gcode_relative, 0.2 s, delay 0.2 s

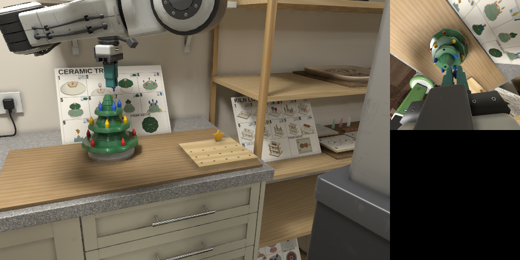R 839 -7 250, 0 0 -100, 73 -68 0, 12. Base. Camera -157 291 450, 80 -50 -34, -52 -85 2

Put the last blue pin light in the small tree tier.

G91 G1 X1.4 Y13.3 Z-14.9 A-0.1 B0.0 C0.4 S9.4
